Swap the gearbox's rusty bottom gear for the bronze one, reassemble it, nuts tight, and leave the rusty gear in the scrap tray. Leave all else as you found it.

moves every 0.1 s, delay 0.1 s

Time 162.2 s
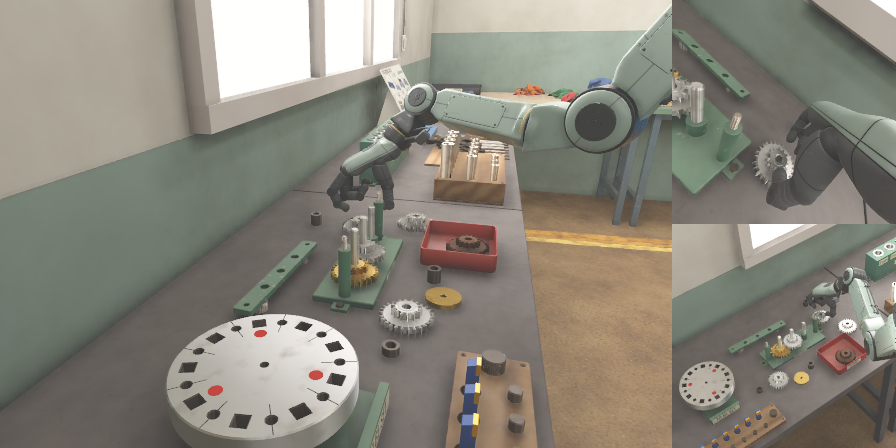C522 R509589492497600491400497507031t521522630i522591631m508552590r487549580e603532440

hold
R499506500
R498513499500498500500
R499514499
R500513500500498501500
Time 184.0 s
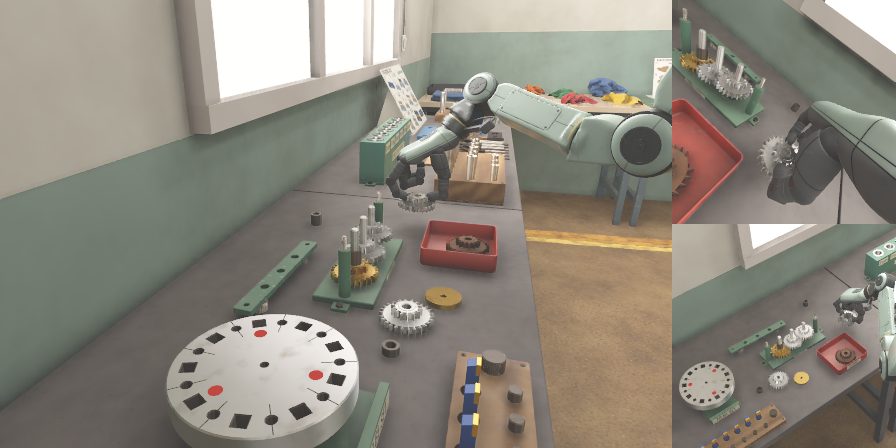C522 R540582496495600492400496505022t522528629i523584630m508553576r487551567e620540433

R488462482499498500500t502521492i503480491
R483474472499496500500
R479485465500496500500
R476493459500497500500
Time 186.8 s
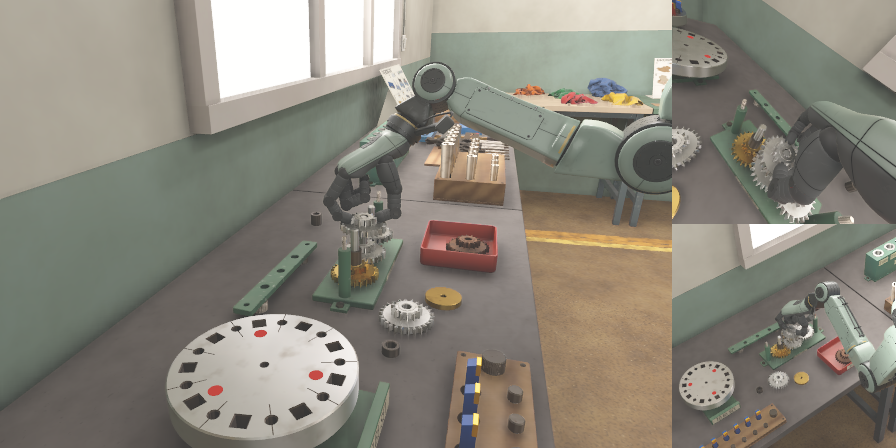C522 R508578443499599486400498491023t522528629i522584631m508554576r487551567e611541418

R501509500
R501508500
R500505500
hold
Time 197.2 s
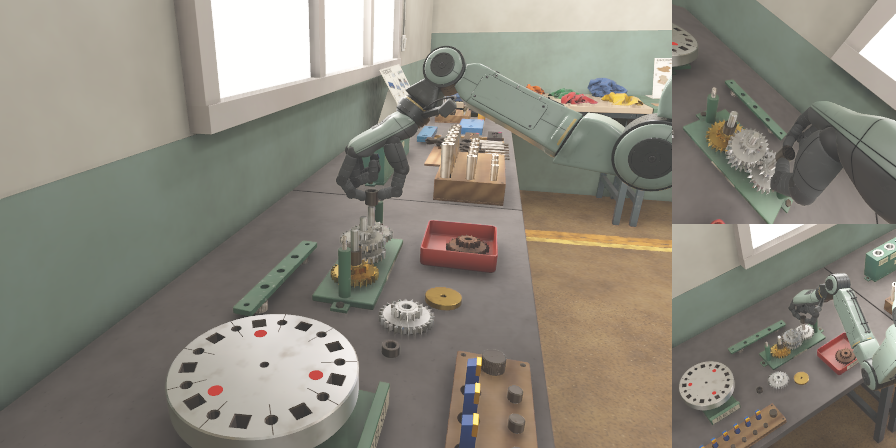C522 R512571457497600491400498503009t522536628i524574630m508554576r487551567e612541421

R500514500
R500519500
R500517500
R500512500
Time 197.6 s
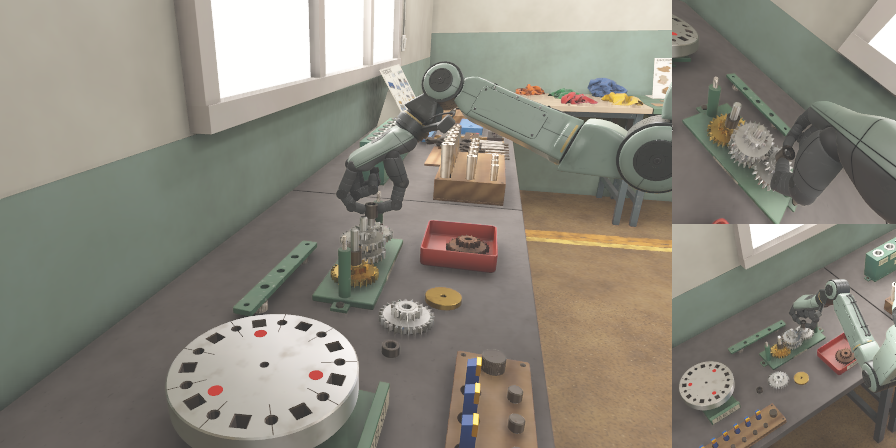C522 R512578457497600491400498503009t522536628i524574630m508554576r487551567e613541420

R500506500t502505498r500501500
R500502500
hold
hold
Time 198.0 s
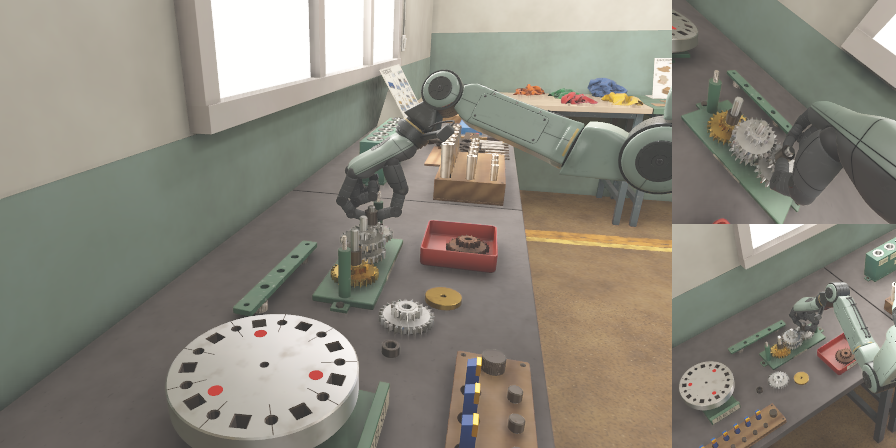C522 R512581457497600491400497503009t523536628i524574630m508554576r487552567e614541420

hold
R500501500t500503499i500497499
Rt499500500i500499500
R500501500t500499500i500501500
hold
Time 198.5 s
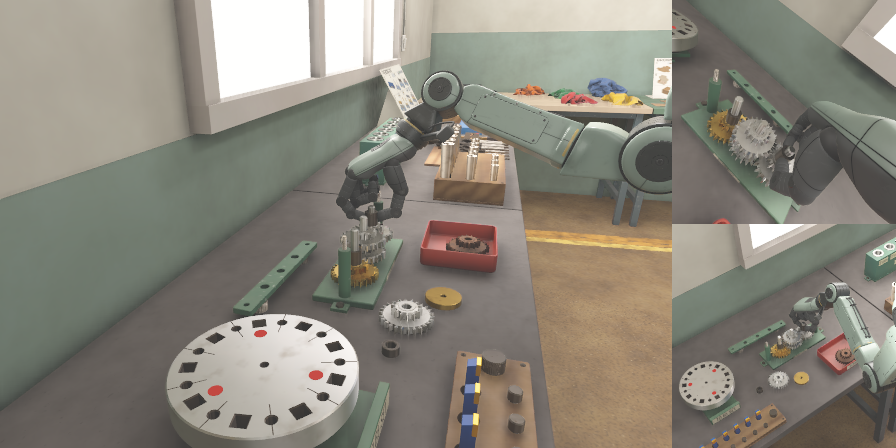C522 R512581457497600491400497503010t523536629i524575631m508554576r487552567e614541420

Rt500499500i500501500
Rt500498500i500501500
R500496500t500494502i499505500m500500501r500500501
R500490500t500493500i499508499m500499506r500498505
R500478499t499497500i499506500m500498509r500499506
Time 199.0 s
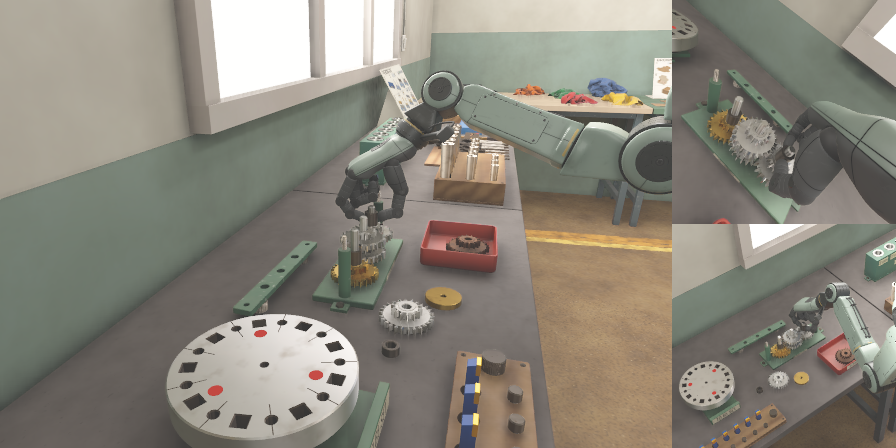C522 R512581457497600491400497503014t523533629i524577631m508554576r487552567e614541420

R500468498t499501499i499502500m500498509r500499506
R501465489m500500507r500499506
R501468479i500499500r500498505
R501483467m500501503r500498505
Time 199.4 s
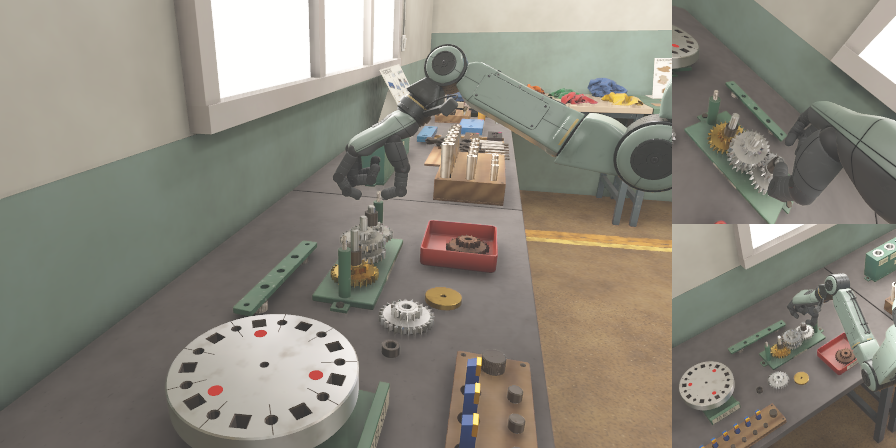C522 R512568455497600491400497503018t522530629i523582631m508552587r487550575e612541420

R501498458
R501508452
R501511450
R502512449
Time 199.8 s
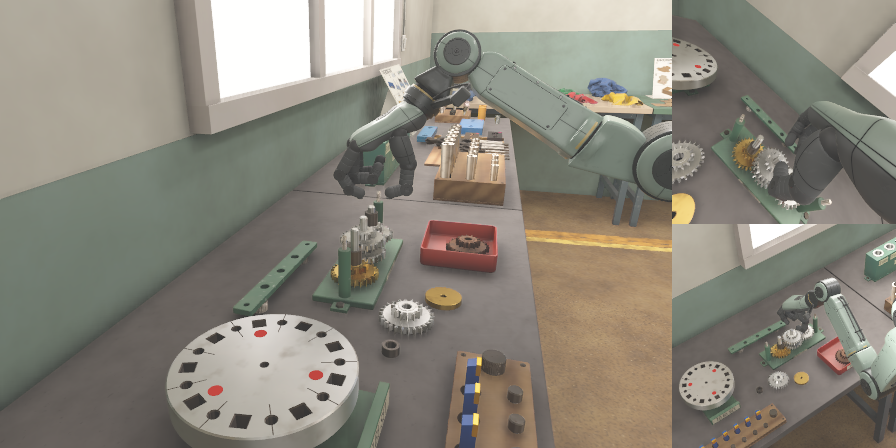C522 R512565438497600492400498503018t522531629i523582631m508553589r487548580e616543414

R502512450
R502512450
R502512450
R502512450
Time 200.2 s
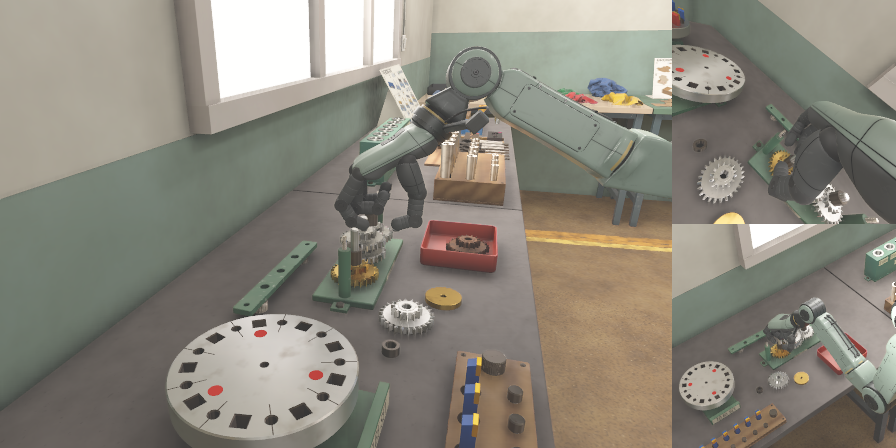C522 R513570415497600492400498503018t522531629i523582631m508553589r487548580e623545406

R501512450
R501514453
R501517459
R501526468
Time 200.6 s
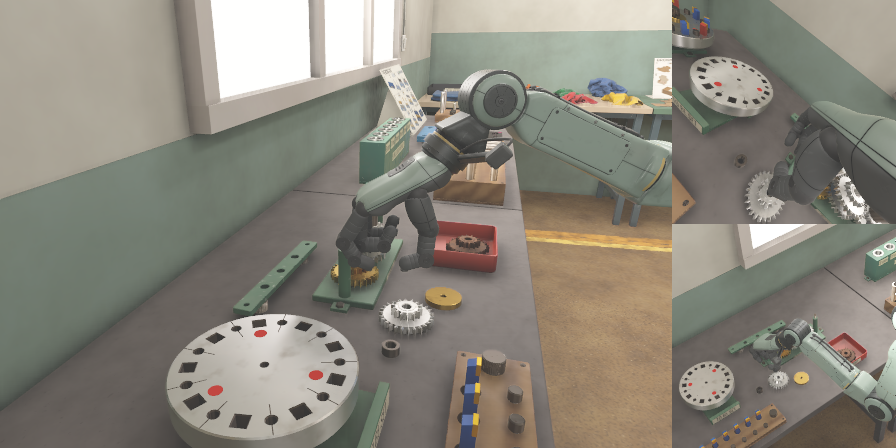C522 R513576394498600492400498503018t522531629i523582631m508553589r487548580e627546402

R501533476
R501530487
R501523496
R500512500499500501500
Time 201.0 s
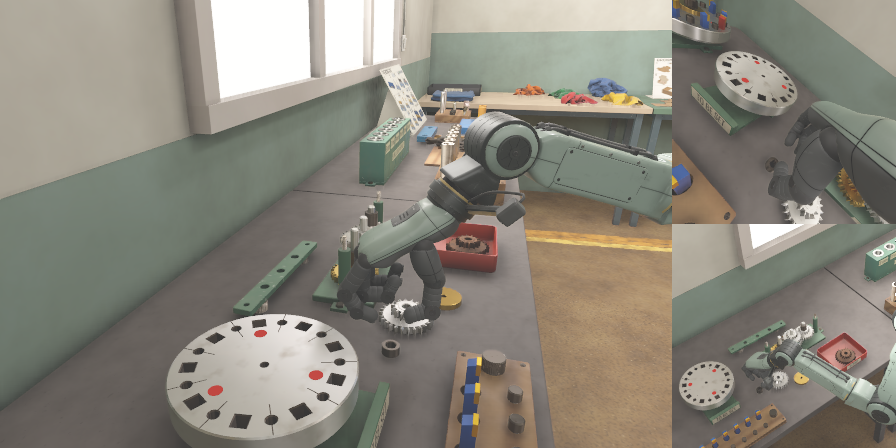C522 R513589383498600492400498503018t522531629i523582631m508553589r487548580e630546401

R500504500
hold
hold
hold
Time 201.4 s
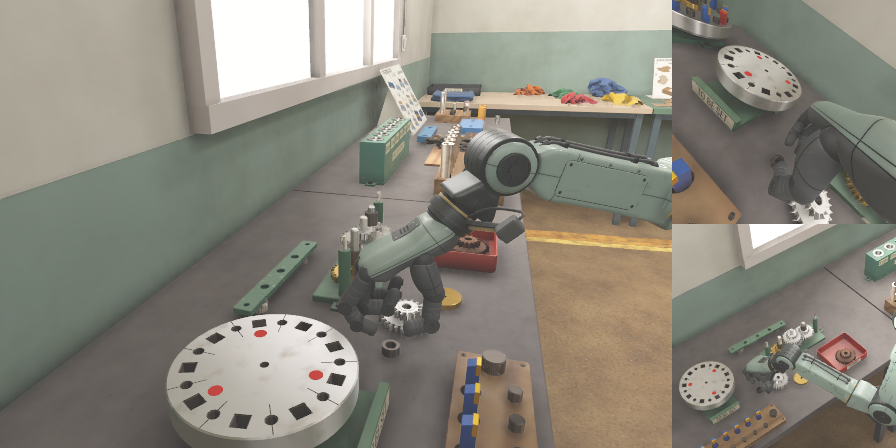C522 R513592382497600491400497503018t522531629i523582631m508553589r487548580e630546401

R501507501
R501514502
R501516501501500500500
R500514500
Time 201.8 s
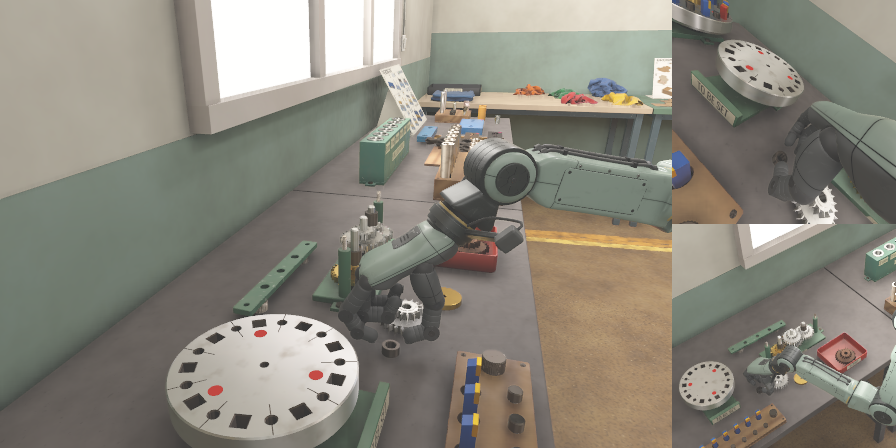C522 R514596383497600491400497503018t522531629i523582631m508553589r487548580e631546401

R500508500
hold
hold
hold
hold
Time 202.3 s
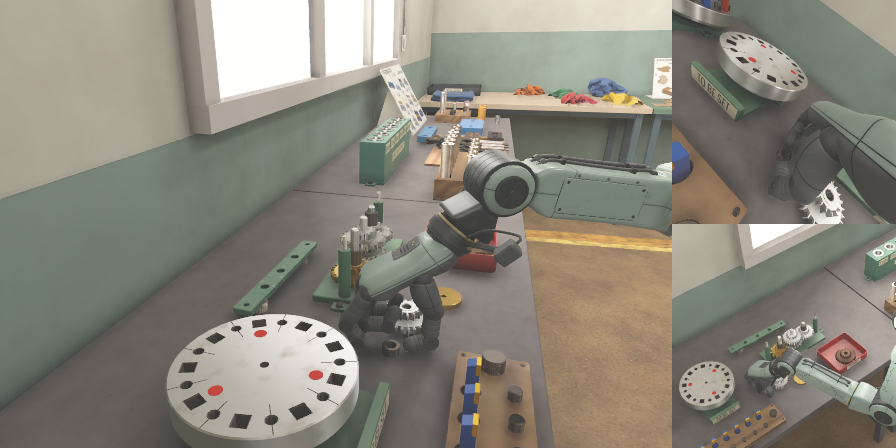C522 R514599383497600492400497503018t522531629i523582631m508553589r487548580e631546401

R500501499t500503500i500496500
R500502499499500499500t500504500i501495500
R500502500t500504500i501495500
Rt500503500i501495500
Ri500495500
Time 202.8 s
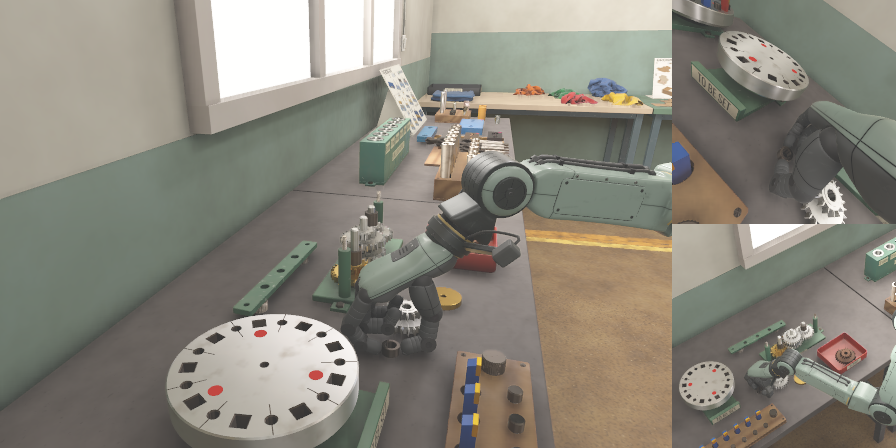C522 R514599383498600491400498503012t522534629i524577631m508553589r487548580e631546401

Rt500502500i500498500
Rt500499499i500499499
Rt501502498i501497498m500500497r500500498
Rt501504498i501495497m500500496r500500496
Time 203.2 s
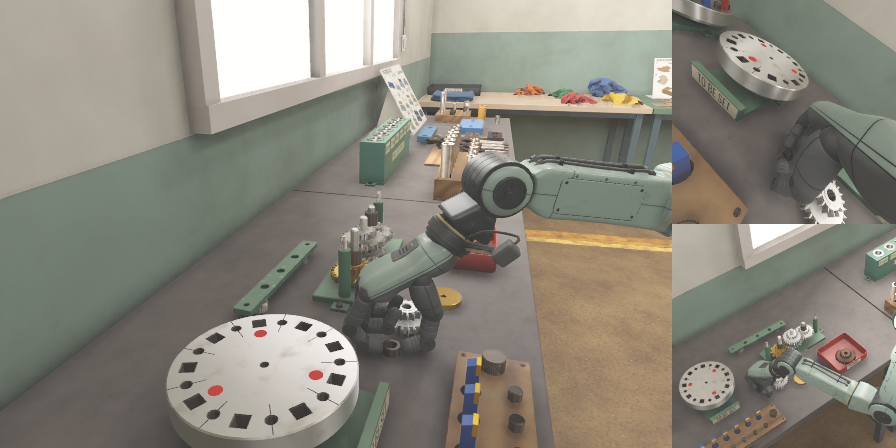C522 R514599383498600491400498503010t522535629i524575631m508553589r487548580e631546401

hold
Rt500505498i501494498m500500496r500500496
Rm500500496r500500497
Rm500500496r500500497
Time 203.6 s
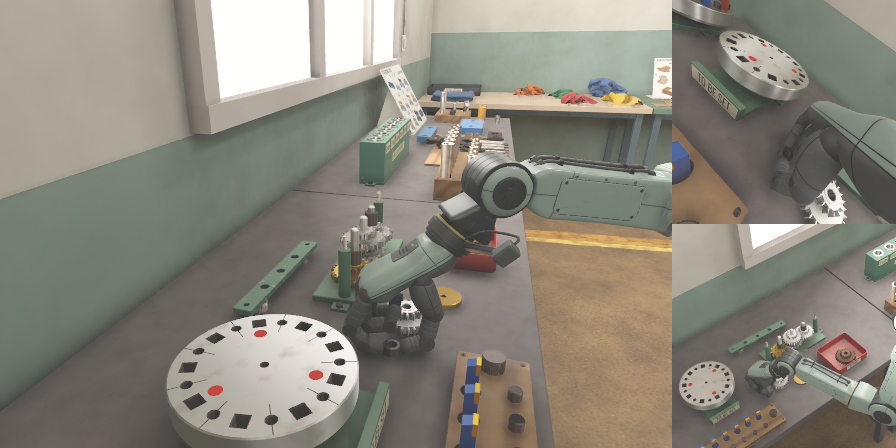C522 R514600383498600491400498503008t523536628i524574630m508553584r487548575e631546401

Rt500504499m500500496r500501497
R500499500
R500494500m500500496r500501497
R500487500
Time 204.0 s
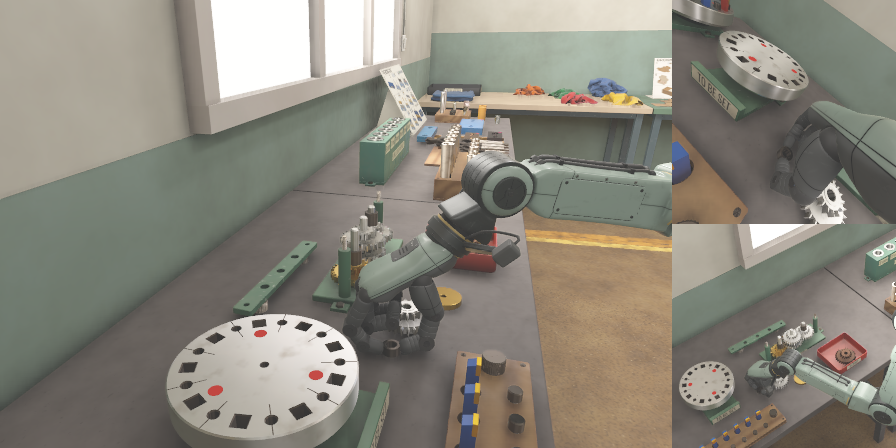C522 R514599383498600491400498503008t523536628i524574630m508553579r487549571e631546401

R500476500m500501497r500501497
R499465502
R499460508
R498461517r500502499
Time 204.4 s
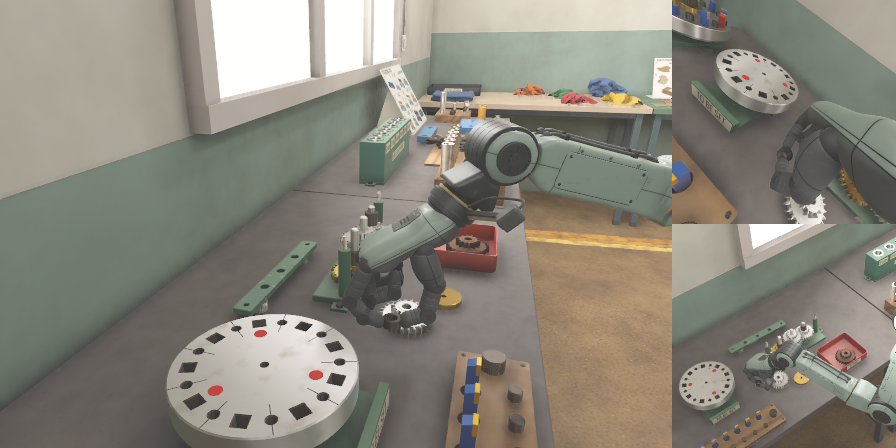C522 R514587383497600491400498503009t523536628i524574630m508554576r487550568e630546401

R496469529
R495479539
R495486546
R494488550
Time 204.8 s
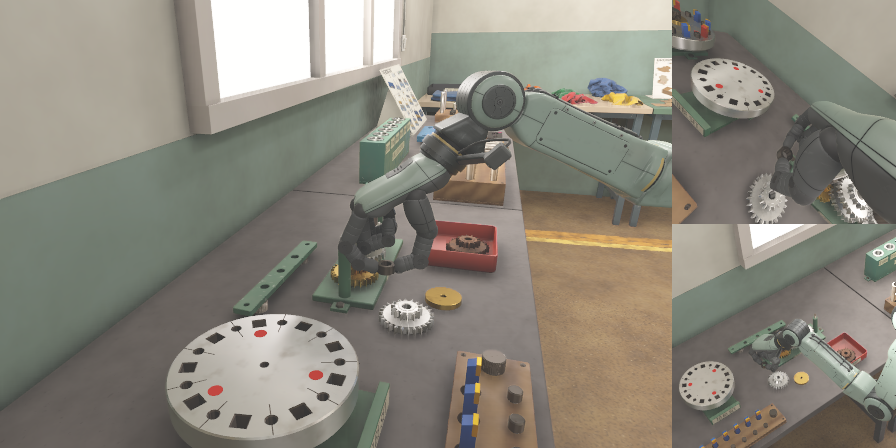C522 R512575397498600491400498503009t523536628i524574630m508554576r487552567e626545403

R494489552
R494490552
R494490552
R494491552
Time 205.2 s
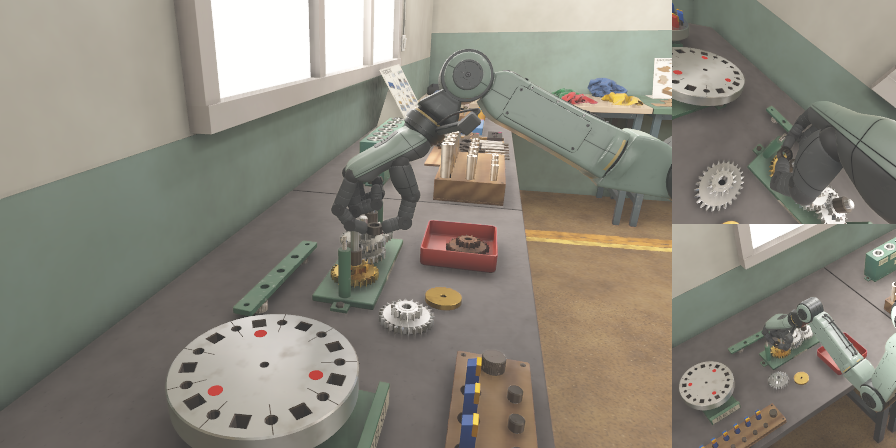C522 R510570421498600490400498503009t523536628i524574630m508554576r487552567e620544407

R495492551
R495495546
R496505531
R498514514
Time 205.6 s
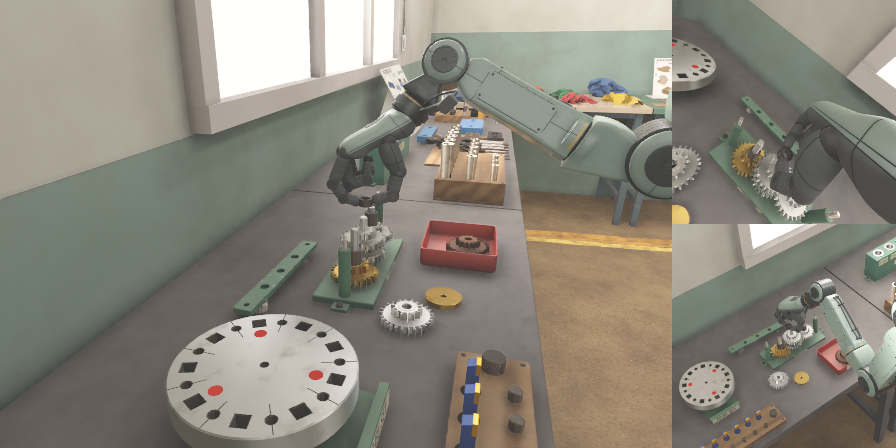C522 R508568442498600490400498503009t523536628i524574630m508554576r487552567e613542415

R500512504
hold
hold
hold
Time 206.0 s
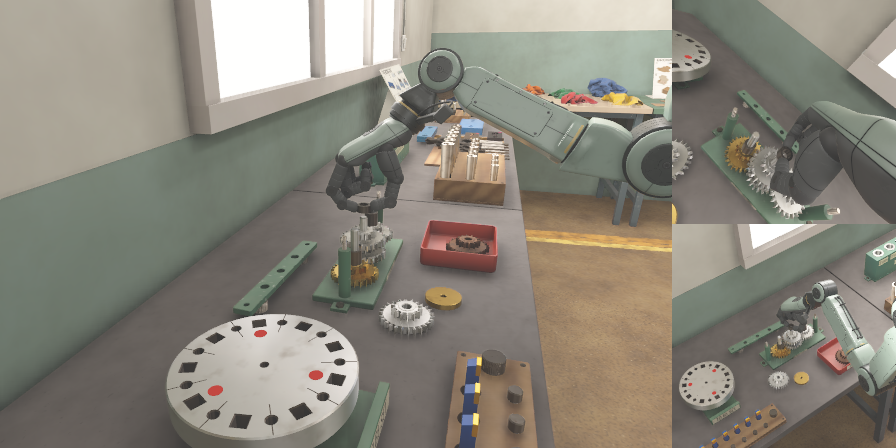C522 R507571444498600491400498503009t523536628i524574630m508554576r487552567e612542417

hold
R500504500
R500507499501500501500
R500508499
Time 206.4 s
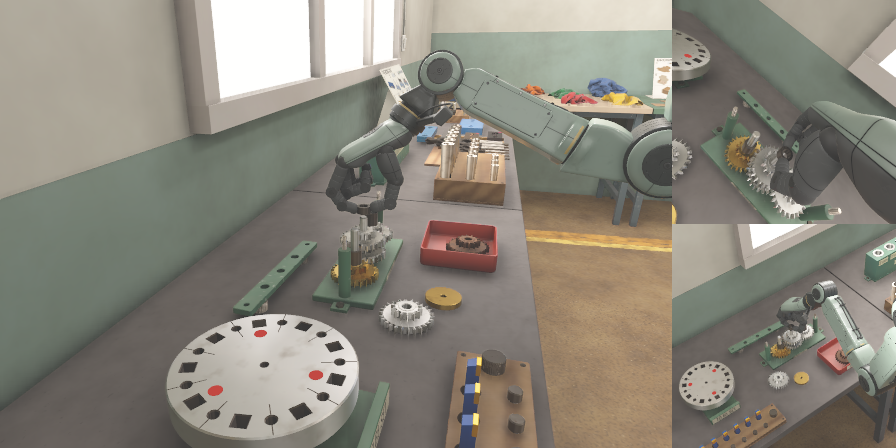C522 R507573444498600491400498503009t523536628i524574630m508554576r487552567e613542416

R500508500
R500509501
R500510500
R500510500
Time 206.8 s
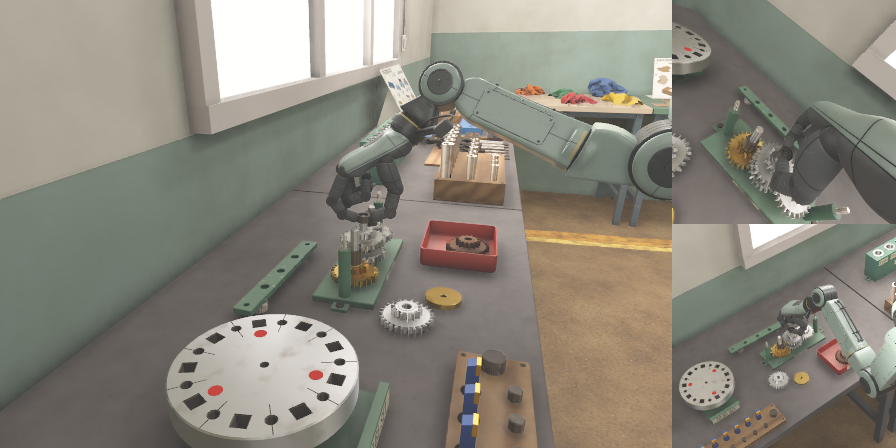C522 R507577444497600492400497503009t523536628i524574630m508554576r487552567e614542416

R500509500
R500505500
hold
hold
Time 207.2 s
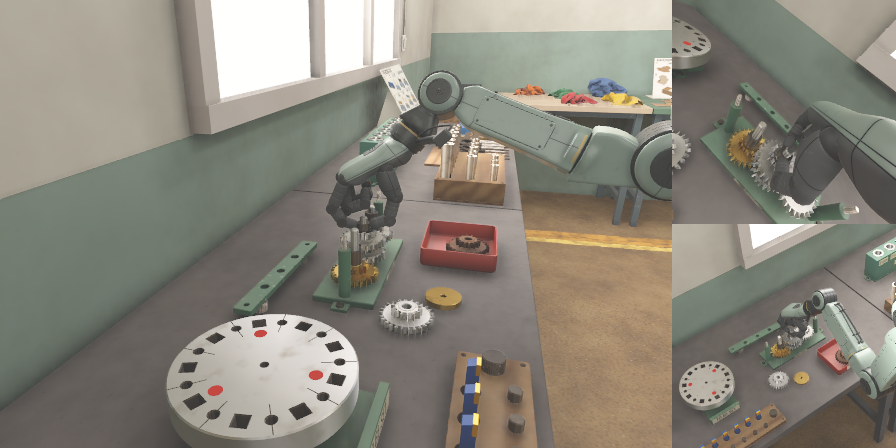C522 R507580444497600492400497503009t523536628i524574630m508554576r487552567e615542415

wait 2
R500501500t500502499i500497499
R500502500t501500500i500499500
Rt500499500i500501500
hold
Rt499498500i500501500
